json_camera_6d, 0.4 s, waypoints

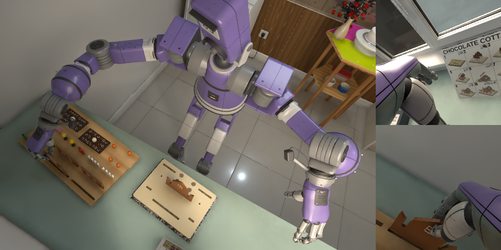R -531 112 954, -15 55 82, -58 62 -52, 2, tips 15 40 125, 23 57 126, 6 57 126, -10 42 57. L 288 249 686, -15 55 82, -3 -83 55, 96, tips 15 12 123, 21 -106 124, 4 -106 125, -13 -107 122. Base. Camera 1057, 14 -55 -82
{"right": {"position": [-0.531, 0.112, 0.954], "rotation": [0.798, 0.558, -0.229, -0.585, 0.623, -0.520], "gripper": 0.002, "thumb": [0.015, 0.040, 0.125], "index": [0.023, 0.057, 0.126], "middle": [0.006, 0.057, 0.126], "ring": [-0.010, 0.042, 0.057]}, "left": {"position": [0.288, 0.249, 0.686], "rotation": [-0.989, -0.057, -0.137, -0.028, -0.832, 0.554], "gripper": 0.096, "thumb": [0.015, 0.012, 0.123], "index": [0.021, -0.106, 0.124], "middle": [0.004, -0.106, 0.125], "ring": [-0.013, -0.107, 0.122]}, "base": [0.000, 0.000, 0.000]}

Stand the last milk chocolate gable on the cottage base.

{"right": {"position": [-0.484, 0.100, 0.912], "rotation": [0.798, 0.558, -0.228, -0.585, 0.623, -0.520], "gripper": 0.000, "thumb": [0.017, 0.054, 0.119], "index": [0.022, 0.050, 0.123], "middle": [0.006, 0.050, 0.123], "ring": [-0.010, 0.043, 0.056]}, "left": {"position": [0.288, 0.248, 0.686], "rotation": [-0.989, -0.057, -0.137, -0.029, -0.832, 0.554], "gripper": 0.096, "thumb": [0.015, 0.012, 0.123], "index": [0.021, -0.106, 0.124], "middle": [0.004, -0.106, 0.125], "ring": [-0.013, -0.107, 0.122]}, "base": [0.000, 0.000, 0.000]}
